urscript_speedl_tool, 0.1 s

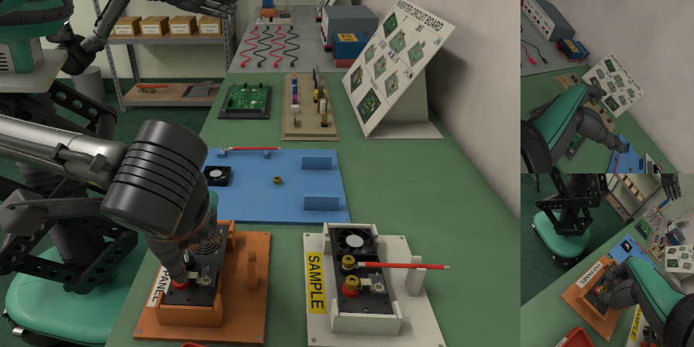R -107 331 300, 0 100 0, -19 0 98, 2, tips 15 34 124, 16 59 126, 7 45 63, -10 43 56, -22 42 51. L -114 131 941, 64 21 -74, -73 -13 -67, 96, tips 15 12 123, 21 -106 124, 4 -106 125, -13 -107 122, -28 -104 102. Camera 399, -1 56 83, 100 3 0

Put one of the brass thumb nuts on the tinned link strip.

speedl(in_tool([0.004, -0.001, 0.012, 0.00, 0.00, 0.37]), a=5) # right
rq_move(255) # right
set_thumb([0.000, 0.000, 0.000]) # right
set_index([0.000, 0.000, 0.000]) # right
set_middle([0.000, 0.000, 0.000]) # right
set_ring([0.000, 0.000, 0.000]) # right
set_little([0.000, 0.000, 0.000]) # right
speedl(in_tool([0.000, 0.000, 0.000, 0.00, 0.00, 0.00]), a=5) # left
rq_move(0) # left
set_thumb([0.000, 0.000, 0.000]) # left
set_index([0.000, 0.000, 0.000]) # left
set_middle([0.000, 0.000, 0.000]) # left
set_ring([0.000, 0.000, 0.000]) # left
set_little([0.000, 0.000, 0.000]) # left
